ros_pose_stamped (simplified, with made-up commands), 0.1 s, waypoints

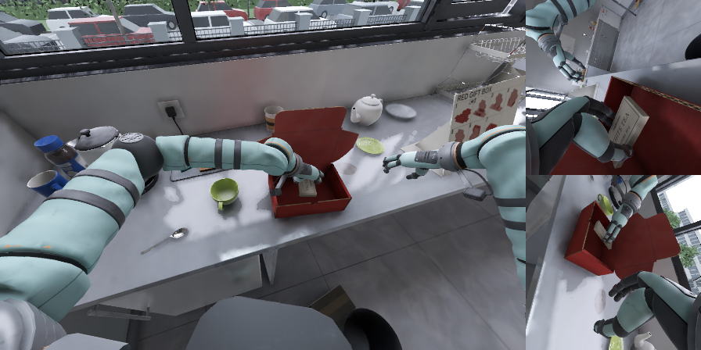R 524 -325 1002, 35 -15 -93, 40 91 0, 43, tips 12 11 105, 18 67 106, 3 68 105. L 517 -72 936, 41 -3 -91, -9 99 -7, 45, tips 13 -12 105, 18 -71 106, 3 -69 105. Base. Head 8 42. Camera 133 11 1383, 66 10 -75, 14 -99 -2
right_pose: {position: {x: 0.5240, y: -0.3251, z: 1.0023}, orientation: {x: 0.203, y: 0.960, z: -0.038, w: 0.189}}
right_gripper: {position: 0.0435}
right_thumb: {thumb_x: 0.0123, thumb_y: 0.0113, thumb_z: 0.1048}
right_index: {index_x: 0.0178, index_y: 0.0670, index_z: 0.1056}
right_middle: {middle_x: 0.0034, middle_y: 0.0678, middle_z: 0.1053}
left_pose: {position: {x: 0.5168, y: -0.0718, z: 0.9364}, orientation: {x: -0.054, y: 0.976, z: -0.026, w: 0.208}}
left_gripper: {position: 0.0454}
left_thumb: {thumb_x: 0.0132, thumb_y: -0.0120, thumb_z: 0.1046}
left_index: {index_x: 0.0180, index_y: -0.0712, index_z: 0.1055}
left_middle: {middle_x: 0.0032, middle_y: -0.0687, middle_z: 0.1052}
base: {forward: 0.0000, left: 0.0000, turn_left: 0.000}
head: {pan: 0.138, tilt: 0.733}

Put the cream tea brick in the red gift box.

right_pose: {position: {x: 0.5239, y: -0.3262, z: 1.0019}, orientation: {x: 0.199, y: 0.960, z: -0.037, w: 0.191}}
right_gripper: {position: 0.0438}
right_thumb: {thumb_x: 0.0124, thumb_y: 0.0111, thumb_z: 0.1047}
right_index: {index_x: 0.0177, index_y: 0.0672, index_z: 0.1056}
right_middle: {middle_x: 0.0034, middle_y: 0.0679, middle_z: 0.1053}
left_pose: {position: {x: 0.5274, y: -0.1091, z: 0.9093}, orientation: {x: -0.109, y: 0.977, z: 0.011, w: 0.181}}
left_gripper: {position: 0.0306}
left_thumb: {thumb_x: 0.0142, thumb_y: -0.0273, thumb_z: 0.1018}
left_index: {index_x: 0.0173, index_y: -0.0584, index_z: 0.1047}
left_middle: {middle_x: 0.0033, middle_y: -0.0653, middle_z: 0.1043}
base: {forward: 0.0002, left: 0.0003, turn_left: -0.001}
head: {pan: 0.135, tilt: 0.733}
